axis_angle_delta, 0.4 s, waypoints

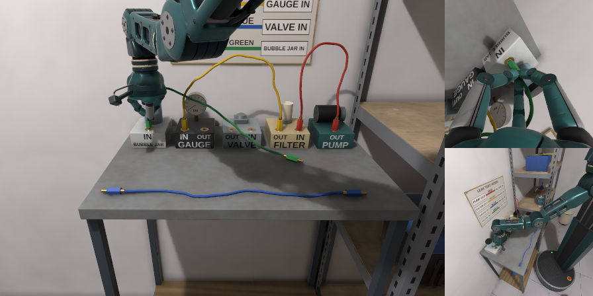R 679 -129 102, 51 -22 -83, 76 -32 56, 5, tips 0 -10 151, 8 5 153, -11 6 153. Base. Camera -38 253 384, 66 -61 -45, -68 -73 0

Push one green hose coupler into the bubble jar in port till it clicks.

position: -0.2 0.0 -1.0; rotation: -0.52 0.83 -0.18 0.1; gripper: 0.0; thumb: 0.0 0.3 -0.1; index: -0.8 -0.5 -0.5; middle: 0.9 -0.6 -0.5
base: 0.0 0.0 0.0
